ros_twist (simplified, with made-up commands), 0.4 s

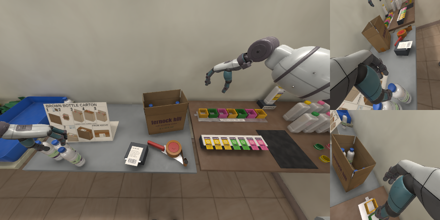R 691 -301 1163, 1 -1 -100, 77 63 0, 85, tips 21 5 153, 34 110 155, 9 111 155. L 393 554 1016, 0 0 -100, -57 82 -1, 44, tips 21 -25 153, 34 -90 155, 9 -90 154. Base. Head 0 46. Camera 134 0 1531, 70 0 -72, 0 -100 0

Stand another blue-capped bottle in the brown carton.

right_twist: {linear: {x: 0.000, y: 0.000, z: 0.000}, angular: {x: 0.00, y: 0.00, z: 0.00}}
right_gripper: {position: 0.085}
right_thumb: {thumb_x: 0.000, thumb_y: 0.000, thumb_z: 0.000}
right_index: {index_x: 0.000, index_y: 0.000, index_z: 0.000}
right_middle: {middle_x: 0.000, middle_y: 0.000, middle_z: 0.000}
left_twist: {linear: {x: 0.000, y: 0.000, z: -0.013}, angular: {x: 0.00, y: 0.00, z: 0.00}}
left_gripper: {position: 0.044}
left_thumb: {thumb_x: 0.000, thumb_y: 0.000, thumb_z: 0.000}
left_index: {index_x: 0.000, index_y: 0.000, index_z: 0.000}
left_middle: {middle_x: 0.000, middle_y: 0.000, middle_z: 0.000}
cmd_vel: {linear: {x: 0.000, y: 0.000}, angular: {z: 0.000}}
head: {pan: 0.00, tilt: 0.00}
